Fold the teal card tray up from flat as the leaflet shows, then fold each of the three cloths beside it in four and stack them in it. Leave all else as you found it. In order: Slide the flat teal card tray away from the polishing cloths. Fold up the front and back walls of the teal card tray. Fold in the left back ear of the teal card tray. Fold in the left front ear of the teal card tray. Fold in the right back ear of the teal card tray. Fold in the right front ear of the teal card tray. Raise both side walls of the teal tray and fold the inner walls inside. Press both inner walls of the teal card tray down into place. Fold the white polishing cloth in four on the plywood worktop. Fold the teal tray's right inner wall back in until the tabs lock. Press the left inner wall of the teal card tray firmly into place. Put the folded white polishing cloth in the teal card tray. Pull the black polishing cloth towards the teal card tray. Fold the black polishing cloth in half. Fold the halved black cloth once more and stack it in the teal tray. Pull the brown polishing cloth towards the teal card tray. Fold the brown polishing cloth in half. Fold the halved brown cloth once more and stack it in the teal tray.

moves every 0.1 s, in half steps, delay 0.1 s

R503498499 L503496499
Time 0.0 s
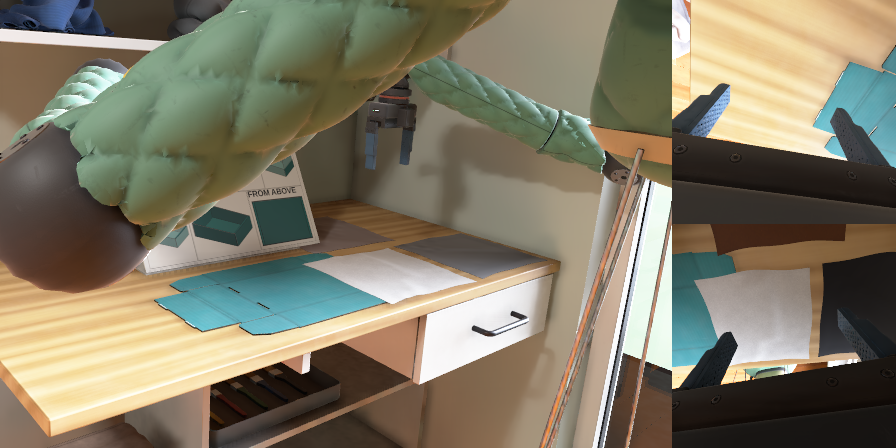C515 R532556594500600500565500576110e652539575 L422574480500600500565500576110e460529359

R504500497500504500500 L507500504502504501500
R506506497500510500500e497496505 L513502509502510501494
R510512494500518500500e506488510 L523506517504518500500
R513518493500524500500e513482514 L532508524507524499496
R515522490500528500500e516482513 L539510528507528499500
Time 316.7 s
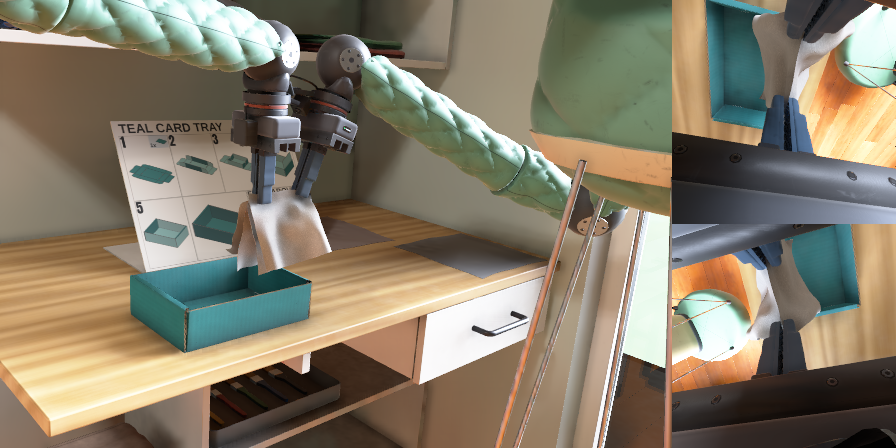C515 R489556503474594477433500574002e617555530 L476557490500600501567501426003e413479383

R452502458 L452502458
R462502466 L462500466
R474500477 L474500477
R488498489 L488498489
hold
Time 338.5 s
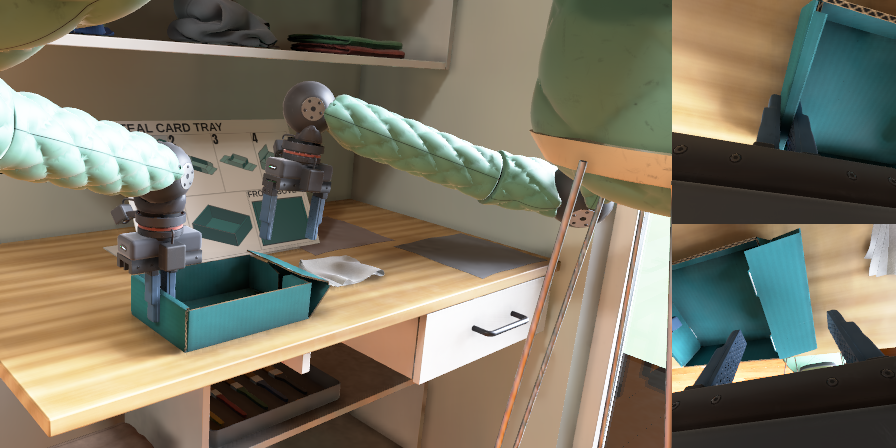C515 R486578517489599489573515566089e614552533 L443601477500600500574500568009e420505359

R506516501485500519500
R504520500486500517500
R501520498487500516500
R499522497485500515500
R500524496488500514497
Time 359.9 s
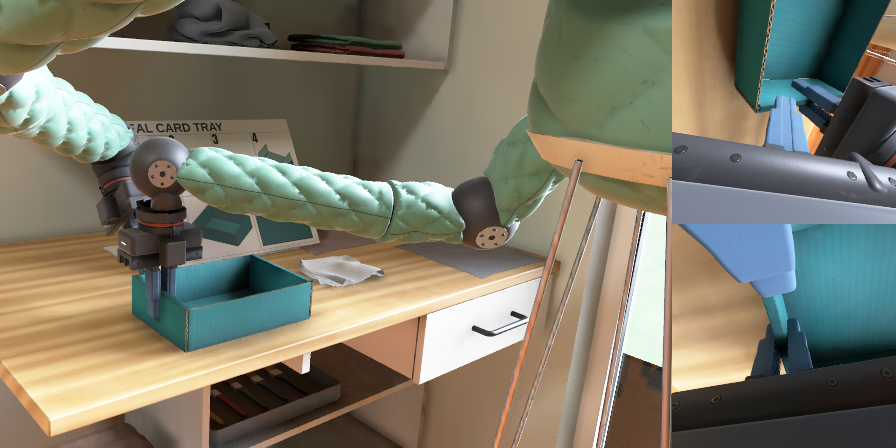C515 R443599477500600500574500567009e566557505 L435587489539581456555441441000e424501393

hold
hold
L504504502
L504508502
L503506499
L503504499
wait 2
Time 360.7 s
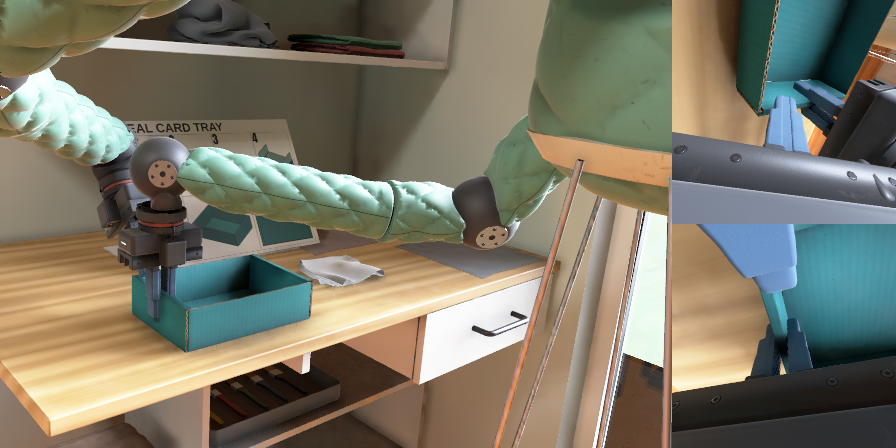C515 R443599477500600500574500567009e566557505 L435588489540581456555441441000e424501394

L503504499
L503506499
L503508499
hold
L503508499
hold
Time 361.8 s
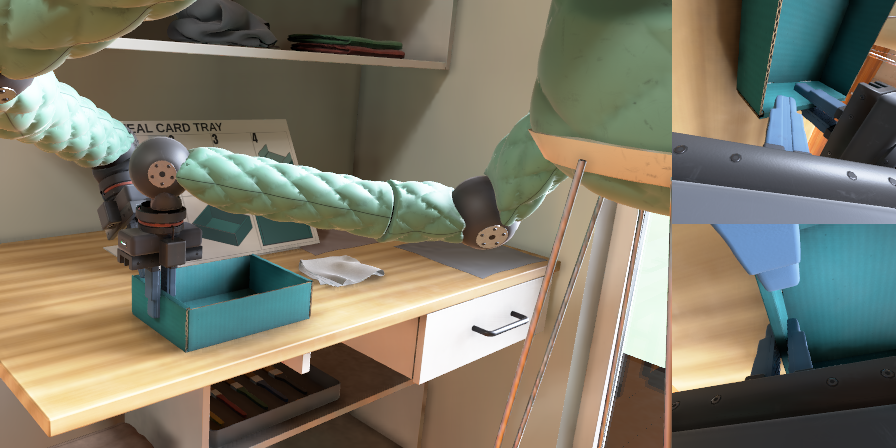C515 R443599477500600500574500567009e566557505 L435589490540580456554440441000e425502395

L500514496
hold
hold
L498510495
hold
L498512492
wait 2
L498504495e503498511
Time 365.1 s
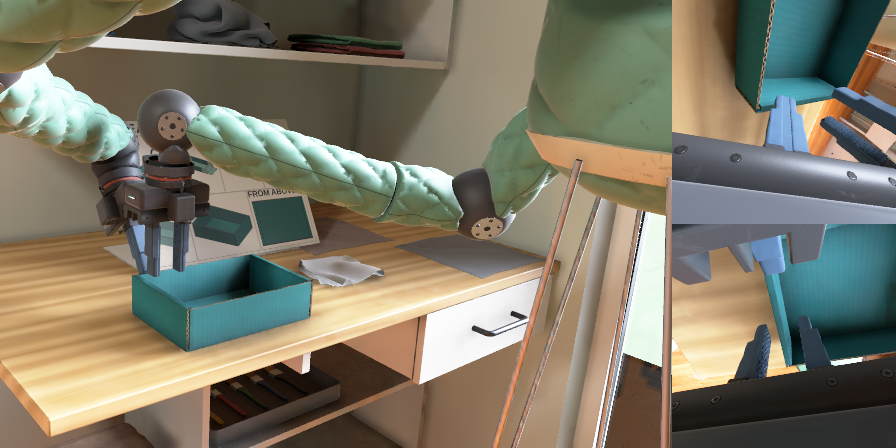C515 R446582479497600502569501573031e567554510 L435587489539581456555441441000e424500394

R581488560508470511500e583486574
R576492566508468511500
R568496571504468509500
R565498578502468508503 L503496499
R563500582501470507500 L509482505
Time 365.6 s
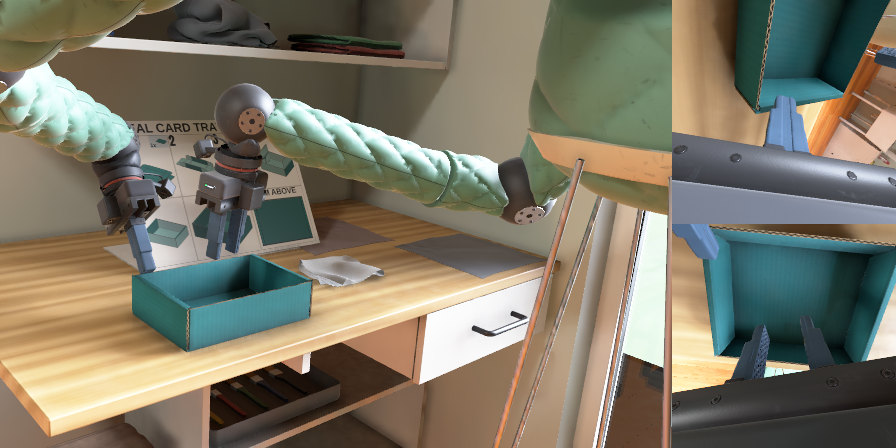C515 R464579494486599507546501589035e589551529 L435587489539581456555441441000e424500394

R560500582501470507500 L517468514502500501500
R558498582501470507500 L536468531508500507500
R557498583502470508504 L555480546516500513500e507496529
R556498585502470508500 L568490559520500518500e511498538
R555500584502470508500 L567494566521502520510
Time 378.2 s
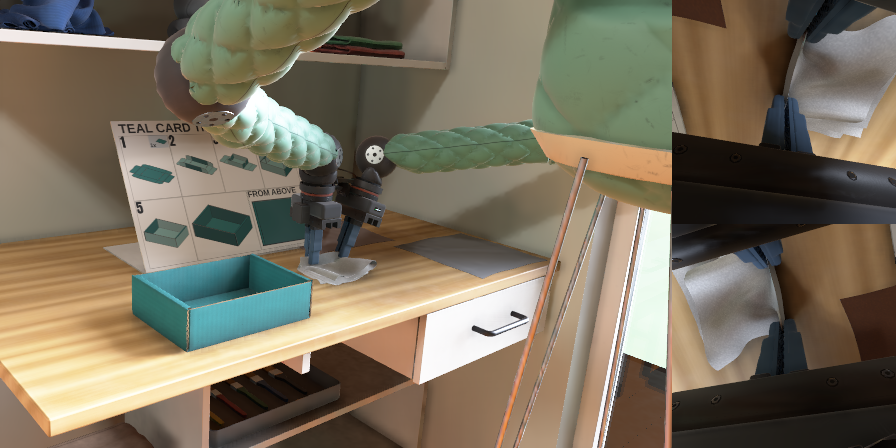C515 R510601576473594480440500580003e646520560 L496602565499600500561501421002e463508447

R499462497 L502462496e504488514
R502474496 L500474496
hold
R499496497 L501496498
hold
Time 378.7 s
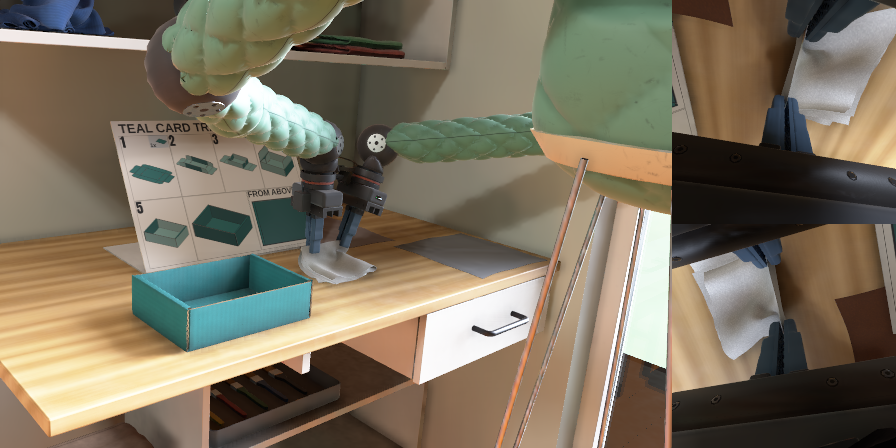C515 R510597576473594480440500580003e647518561 L496597565499600500561500421002e461506447

hold
hold
hold
R498504499 L497504501
R495514504 L493514505
R493520510 L492520507
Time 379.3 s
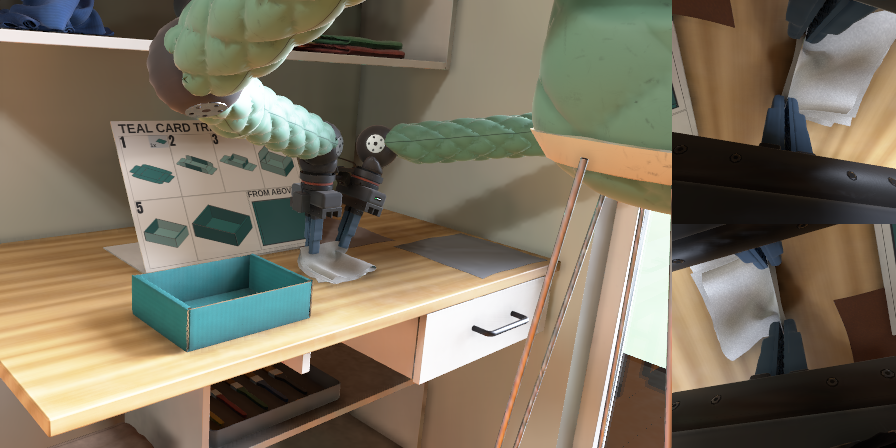C515 R510598576473594480440499580003e647518560 L496598565499600500561500421002e462506447

R492520511500500500517 L491520509500500500518
R494512506 L495512504
hold
hold
R500494496500500500528 L500496496500500500528
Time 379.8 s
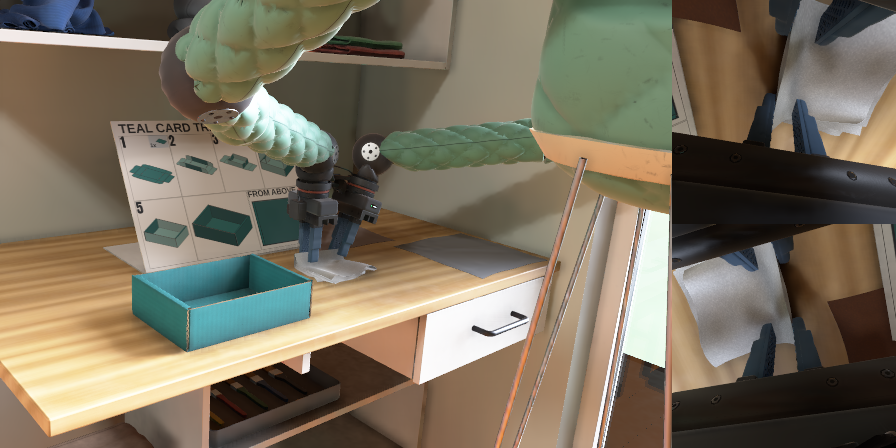C515 R508602578473594479440500580020e644520560 L494602567500600500561500421020e465508449

hold
L501496498
R501496498
hold
hold
hold
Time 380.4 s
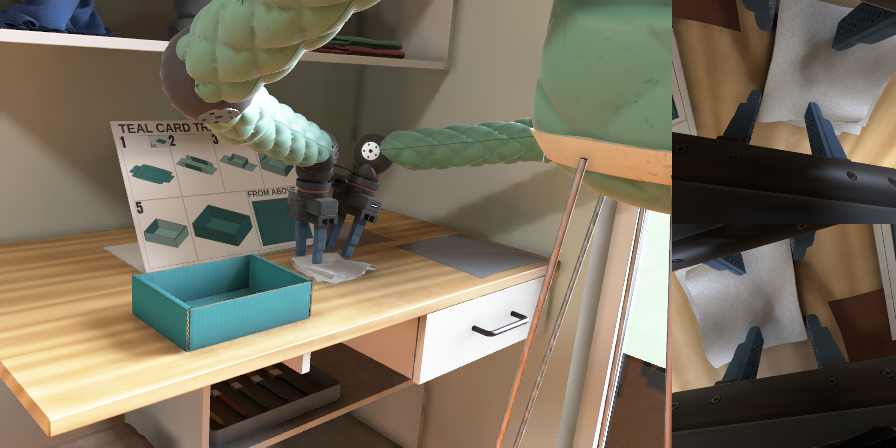C515 R508601578473594479440500580048e644520560 L494602567500600500561500421048e465508449

hold
R498504499 L498502499
R496510503 L497510501
R496512503 L496512503
R499508502 L497508501
R500506500 L498504499
hold
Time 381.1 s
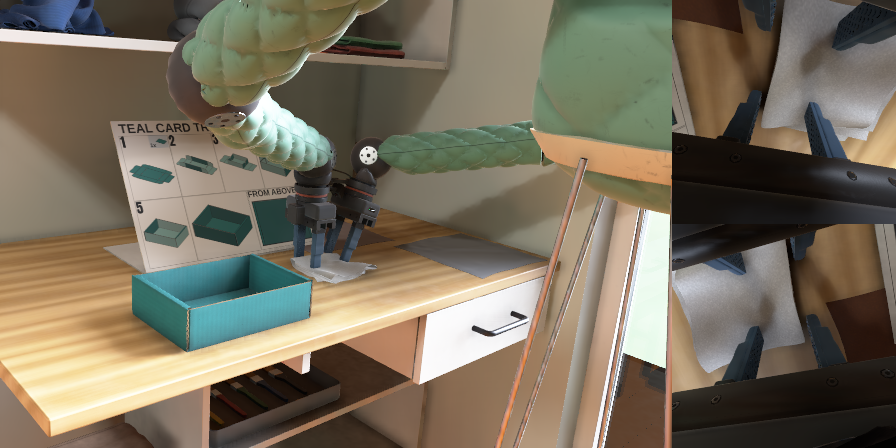C515 R508604579473594479440500580048e642521559 L493605568500600500561500421048e467509450

R499498497 L501498498
R499496497502500501495 L499498497502500501495
hold
R501498498
hold
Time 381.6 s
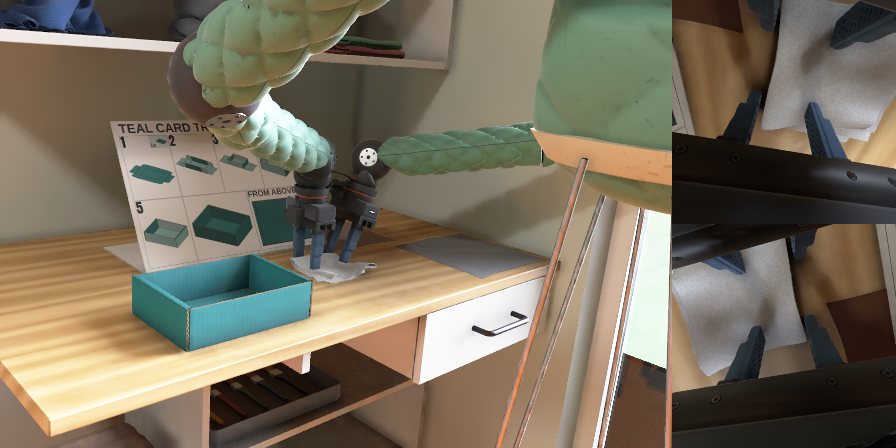C515 R508605579472594480439499580043e642522559 L493605568499600500561500421048e467510450

L501498498500500500497
hold
hold
hold
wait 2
L500498496501500498503
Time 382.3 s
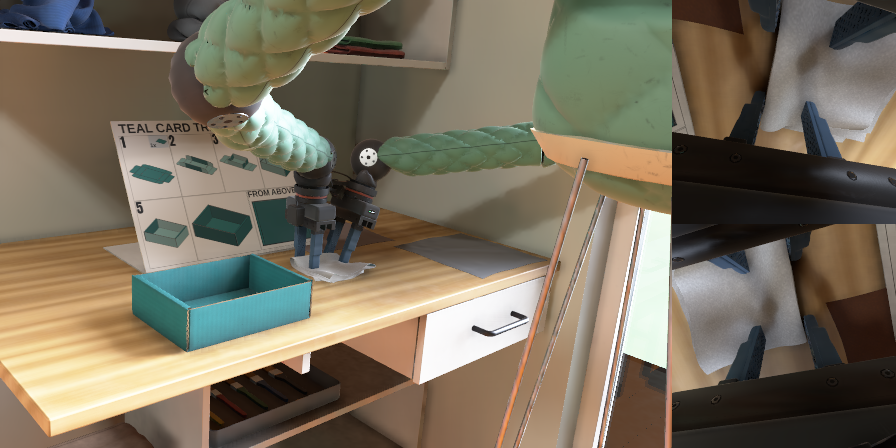C515 R508605579472594480440499580043e642522559 L493605568500600499561500421041e468509450

hold
L499498497502500501500
L501498498502500501497
hold
L502498496500500500490
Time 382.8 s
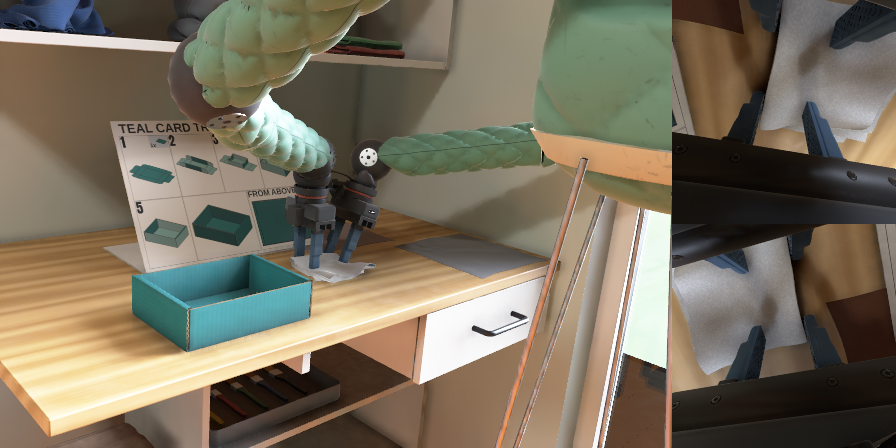C515 R508605579472594480440499580043e642522559 L493605568500600500561500421041e467510450

hold
L499498497502500501510
L499498497
hold
L499498497500500500500
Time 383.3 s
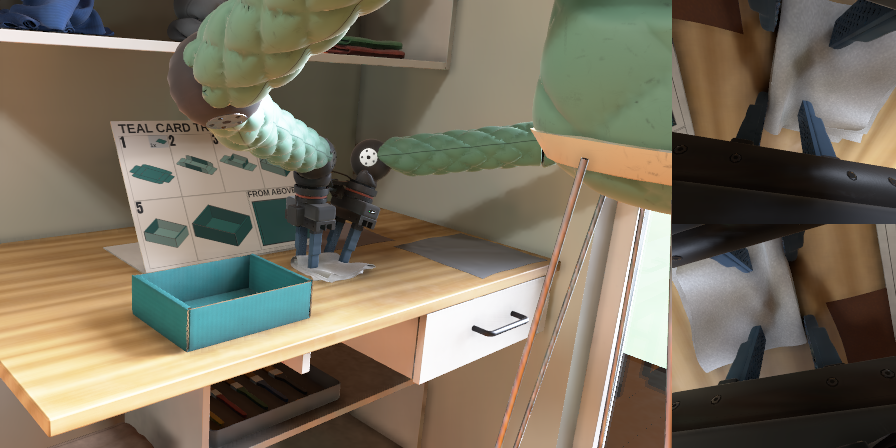C515 R508605579472594480440499580043e642522559 L493605568500600500561500421043e467510450

hold
L502498496
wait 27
R501496498501500498490 L502498496500500500494
R501496498501500498490
R499498497500500500490
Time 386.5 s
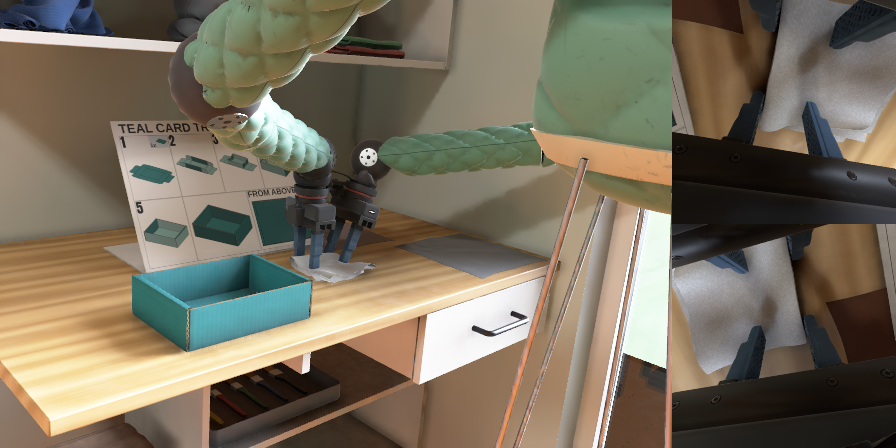C515 R508605579473594480440500580043e642522559 L493605568500600500561500421043e467510450

R500498496500500500504 L499498497
L499498497
hold
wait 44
R501496498500500500490 L499498497502500501490
R501496498500500500490 L499498497502500501490
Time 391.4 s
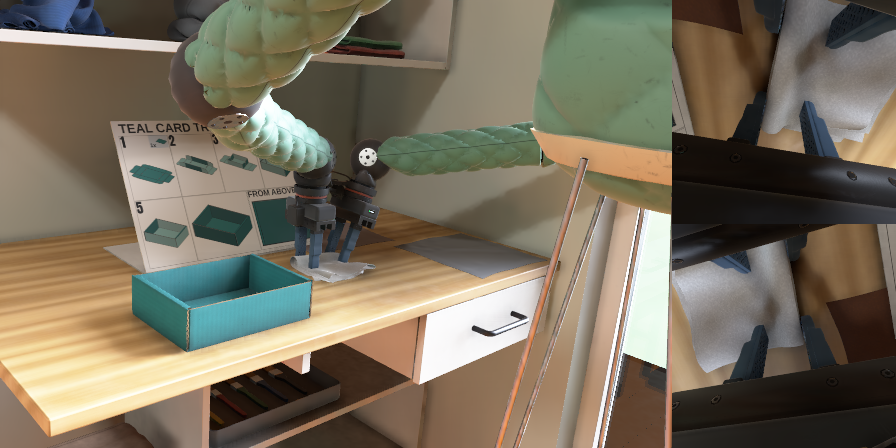C515 R508605579473594480440500580037e642522559 L493605568500600499561499421037e468510450

R501496498502500501490 L499498497502500501490
R499498497502500501504
L502498496500500500503
R499496497500500500490 L502498496500500500496
R501496498500500500490
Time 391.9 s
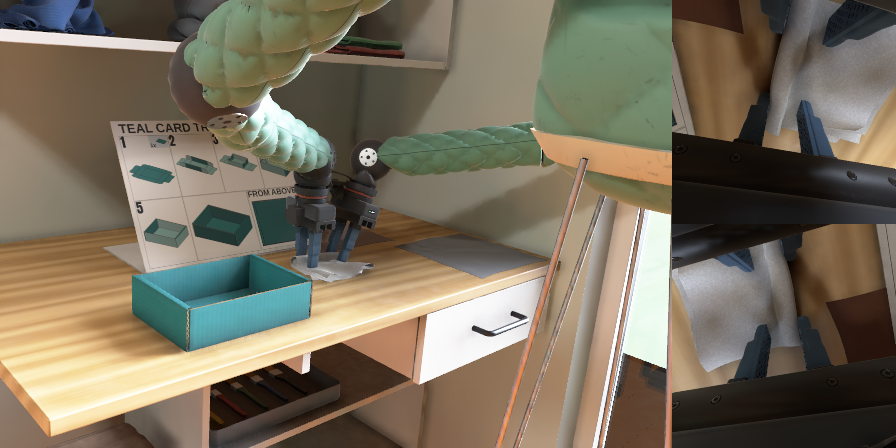C515 R508605579473594480440499580031e642522559 L493605568500600500561500421030e467510450

R501496498500500500490 L499498497
R499498497500500500495
R499498497500500500497 L499498497501500498492
hold
L500498496502500501500
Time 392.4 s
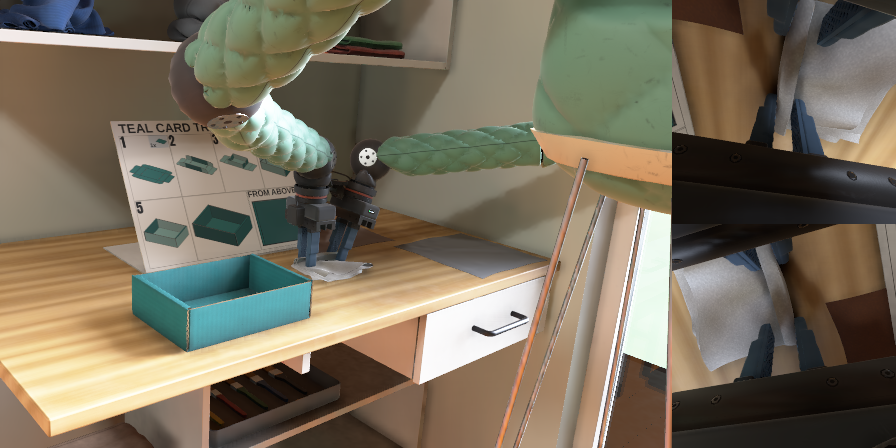C515 R508605579473594480439500580024e642522559 L493605568500600500561500421017e468510450

hold
hold
hold
R501496498500500500492 L499498497500500500495
hold
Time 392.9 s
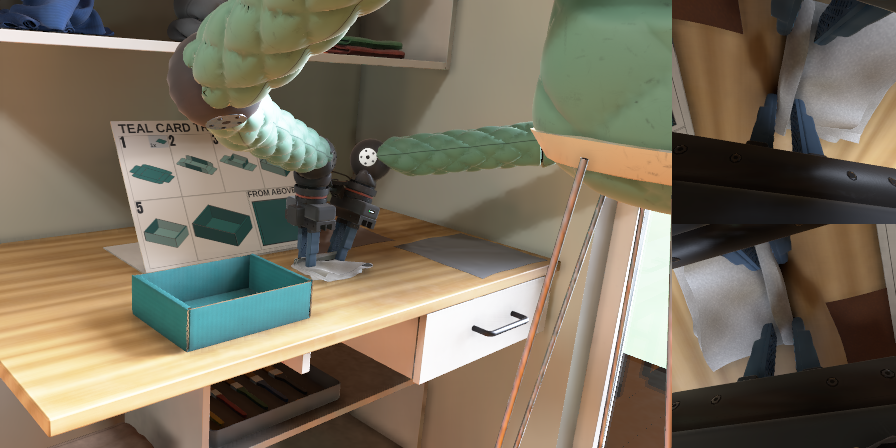C515 R508605579473594480439500580019e642522559 L493605568500600500561500421017e467510450

R501496498500500500493
R500496496502500501493
R500496496502500501494 L502498496500500500494
R501496498500500500500
R501496498
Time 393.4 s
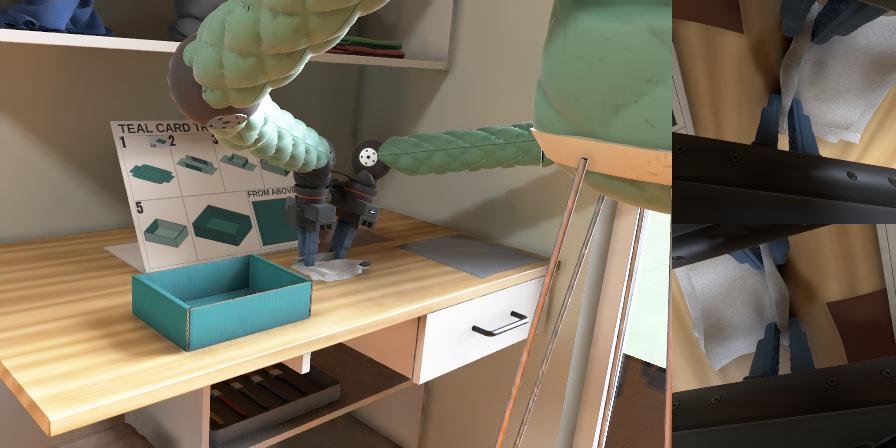C515 R508605579472594480439499580012e642522559 L493605568500600500561500421011e467510450

hold
L499498497500500500494
hold
L500496496
hold
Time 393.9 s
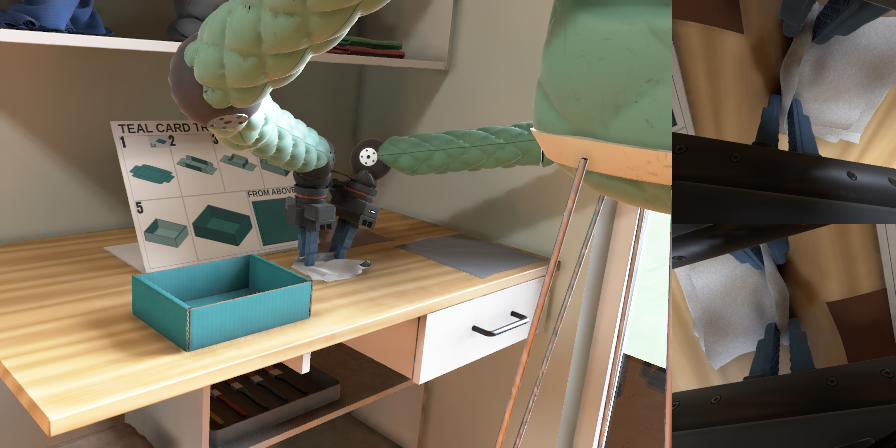C515 R508605579473594479439500580012e642522559 L493605568500600500561500421010e467510450

hold
hold
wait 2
R503482495 L503484495
R507466492 L507468490
R510450485 L510452485e491482504
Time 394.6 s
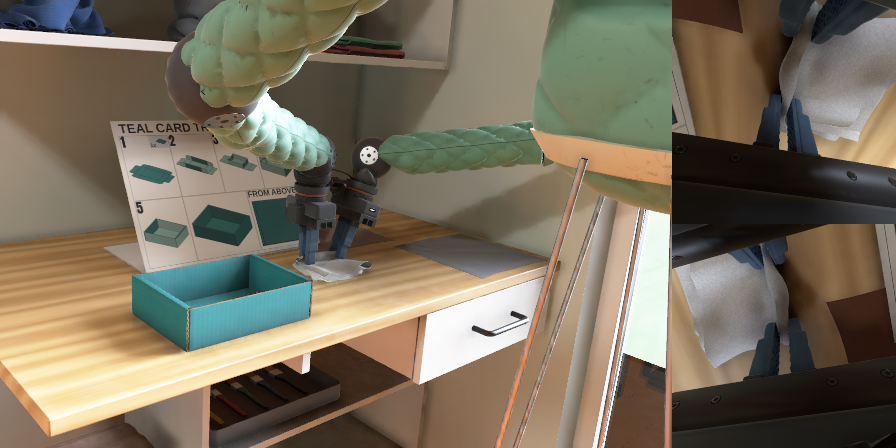C515 R508603579472594480439500580012e643521559 L494603568500600500561500421004e467509449

R512444477 L514444478e482478499
R514440474 L514440474
R515440472e512478511 L517440473
R518446471500498500500 L516444470500498500500
R518446471 L517444468
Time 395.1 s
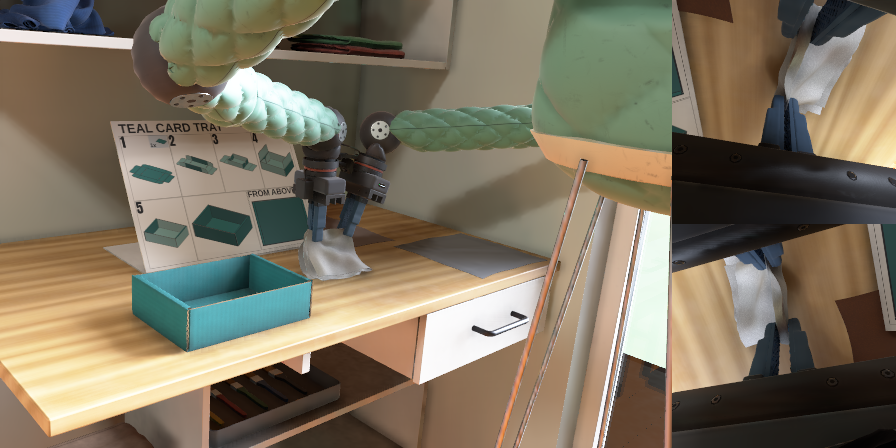C515 R512588573472594480440499580012e649515562 L497589562500600500561500421003e458504446

R515446467498498499500 L515446467500498500500
R512446465 L513446464
R506448460500498500500 L508448459498498499500
R500450457500498500500 L500450457e477482483
R495452454500498500500 L494452456e474480481
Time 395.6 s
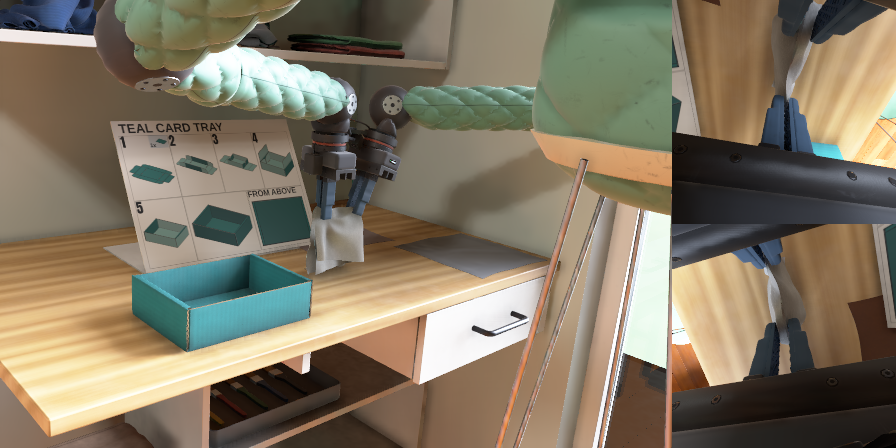C515 R515575564473594479438499579012e655509564 L500576553500600500562500422003e449499440

R489454453 L492454452500498500500
R486458449500498500500 L490460447
R486464447 L487464448
R486472442500498500500 L483472443500498500500
R485480444500498500500 L487478445
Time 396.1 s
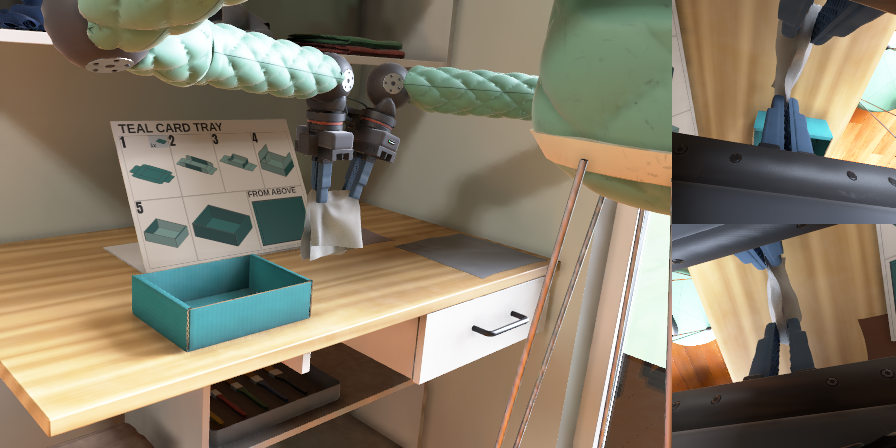C515 R511565552473594479437499578012e653509564 L498566541499600500563501423003e439494430

R489488465 L490488463
R497494485 L497494485
L502498496498500499500
hold
hold
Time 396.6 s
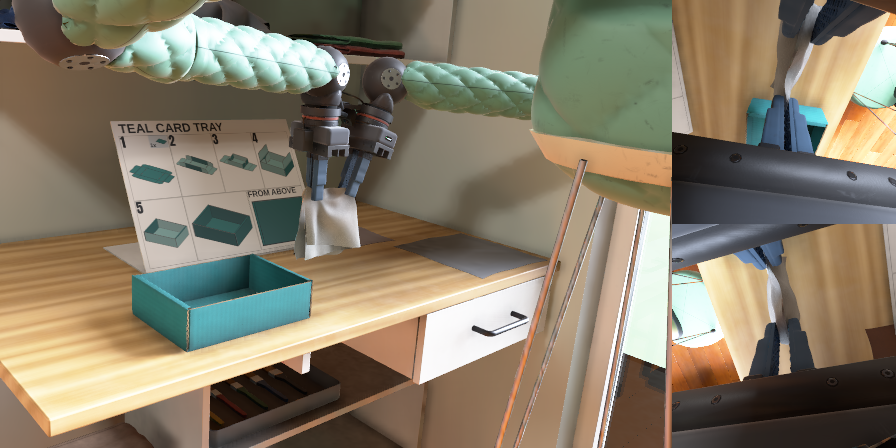C515 R510563546473594479436499577012e651510564 L496564535500600500564500423003e435494424

hold
R498496495
R498496495 L498498495
hold
hold
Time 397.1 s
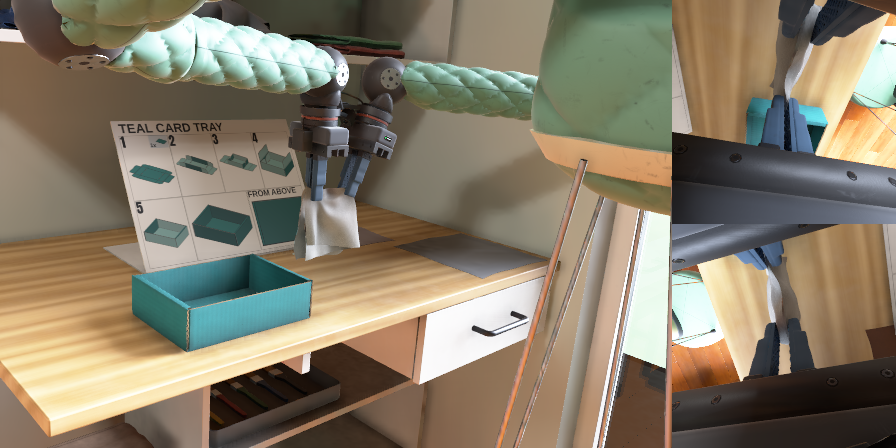C515 R509563546473594479436499577012e650510564 L496564534500600500564500423003e435494424

hold
hold
hold
hold
hold
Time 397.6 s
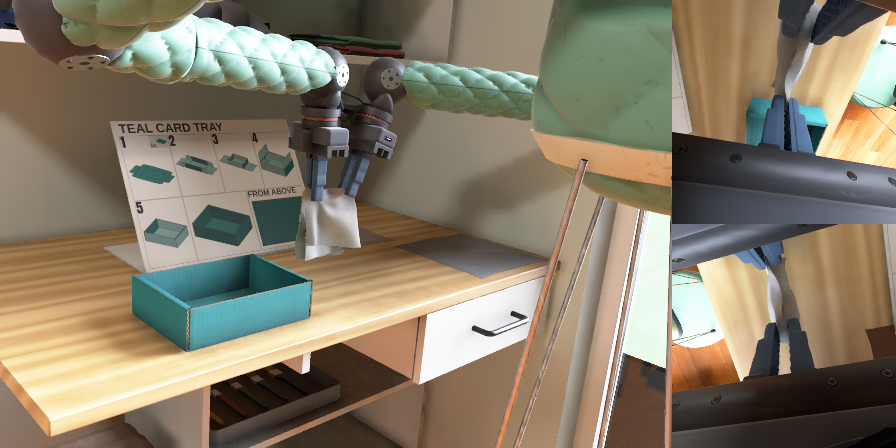C515 R510563546473594479436499577012e651510564 L496564534500600500564500423003e435494424

hold
hold
hold
hold
R500498496 L500496496
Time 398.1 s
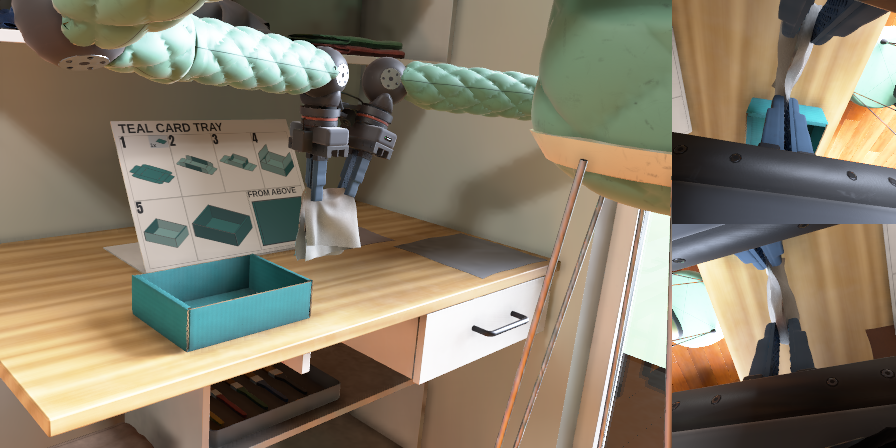C515 R510563546473594479436499577012e651510564 L496564534500600500564500423003e435494424

R498496483500498500500 L500494484500498500500
R496492470 L497492471
R493488458501498498500 L494490456500498500500
R490488447501496498500 L491488445500496500500e480496466
R487488443500496500500 L488488441e477494463
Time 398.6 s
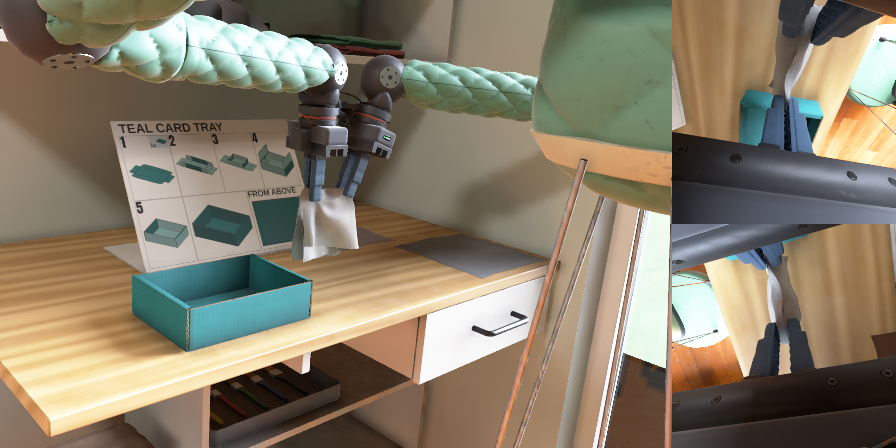C515 R508562538474594478435500576012e648512564 L494563526500600500566500425003e431494418

R485488444 L487488443500498500500
R484490446500498500500 L487490445500496500500
R481490447500496500500 L482490445
R476492448 L478492447
R472492446500498500500 L472494446
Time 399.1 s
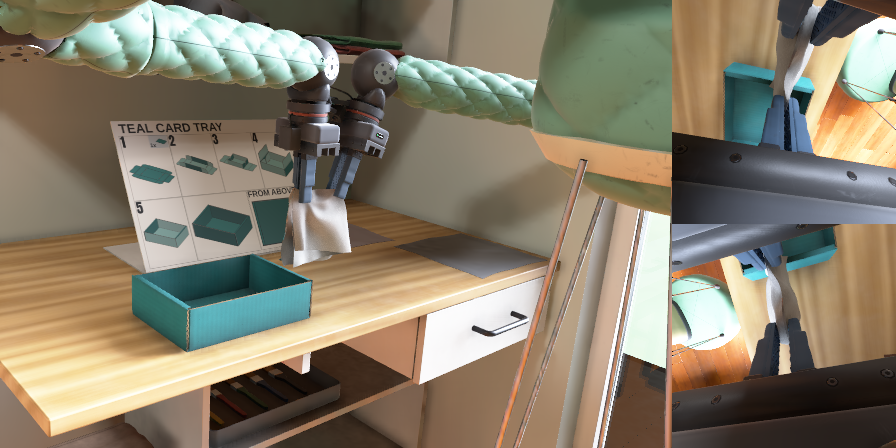C515 R504560526474594478433499574012e642516563 L490561514500600500567500426003e426493408

R469494447 L471494448500498500500
R467496452 L468494451
R465498456 L464496453e483490456
R462498457 L462498457
R462496457 L461498458
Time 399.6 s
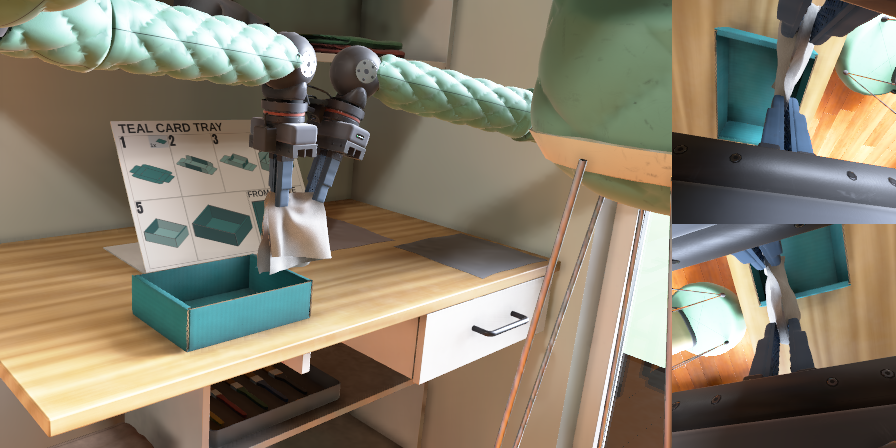C515 R495560514475594477433500574012e630522560 L482560501500600500568501427003e420491394

R461496458 L461498458
R461496458 L462496457
R460500456 L462498457
R463504455 L462502457
R466510459 L466510459
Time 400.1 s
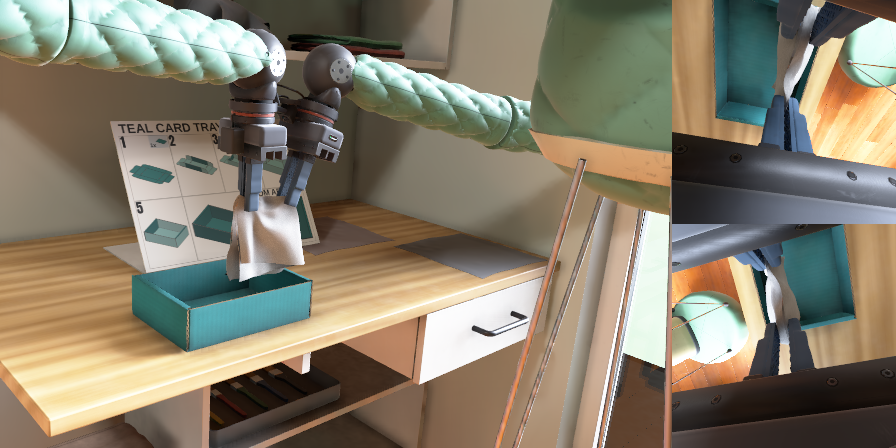C515 R484560503475594477433500574012e617527557 L471561491500600500568500427003e416489380

R472522464 L472524464
R479536471 L479538471e501510478
R492548485 L491548484e505518491
R501550494 L502550492e508524502
R506542497 L507542495
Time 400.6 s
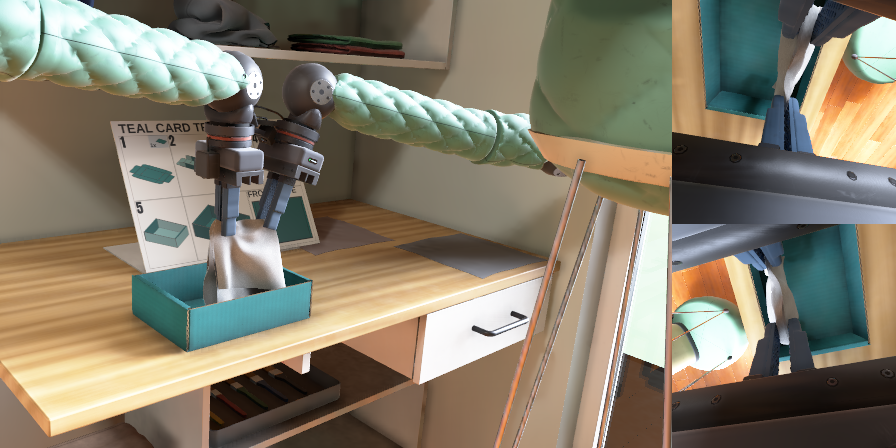C515 R478571496475594477433500574012e610534551 L465571484500600500568500427003e415492371

R506528497 L505526498
R504510497 L504510497
L502502496
R501498498
hold
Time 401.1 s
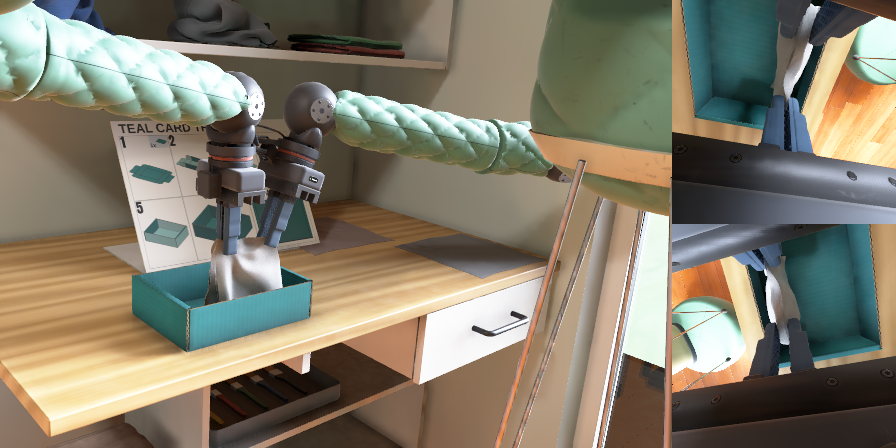C515 R479575496475594478433499574012e611535550 L466575483500600500568500427003e416493371

hold
hold
R504496500 L504498502
R504498502
R504498502
